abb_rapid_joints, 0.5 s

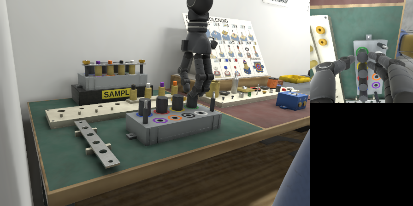R joints 125 29 -119 127 -64 18 9, 596 -96 113, 0 0 -100, -100 9 0, 34, tips 0 -29 176, 15 28 178, -15 28 178. Torso joints 605. Base. Camera 55 386 268, 81 -51 -28, -52 -85 4
MoveAbsJ [124.8,29.5,-118.6,126.8,-64.3,18.1,9.0], vmax, fine, tool0;
g_MoveTo 34.2;
Set_thumb [0.0,-29.1,176.1];
Set_index [15.2,27.7,178.0];
Set_middle [-15.2,27.6,177.8];
Set_torso [604.6];
Set_base [0.0,0.0,0.0];

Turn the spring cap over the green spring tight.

MoveAbsJ [126.6,28.2,-121.0,127.0,-61.8,18.4,-44.4], vmax, fine, tool0;
Set_thumb [0.0,-28.8,175.9];
Set_index [15.2,27.8,178.0];
Set_middle [-15.2,27.0,177.8];
